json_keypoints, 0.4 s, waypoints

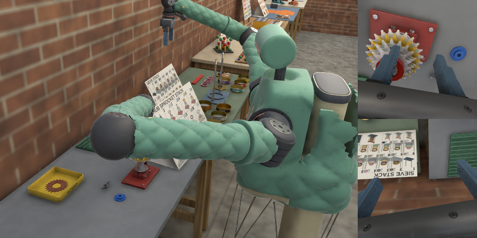R 608 -589 1262, 0 0 -100, 0 100 0, 110. L 545 97 971, 0 -1 -100, 17 98 -1, 51. Base. Camera 189 1299 1738, 16 -88 -44, -98 -20 4
{"right": {"points": [608.0, -588.6, 1382.0, 608.0, -653.7, 1262.0, 607.9, -523.7, 1261.9]}, "left": {"points": [545.4, 97.7, 1090.7, 551.6, 131.8, 970.5, 539.2, 62.0, 971.0]}, "base": [0.0, 0.0, 0.000]}

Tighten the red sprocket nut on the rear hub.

{"right": {"points": [609.3, -590.1, 1380.6, 609.0, -655.2, 1260.7, 609.0, -525.2, 1260.6]}, "left": {"points": [577.8, 111.3, 1090.4, 584.0, 146.1, 970.4, 572.1, 76.3, 970.5]}, "base": [0.1, 0.0, 0.000]}
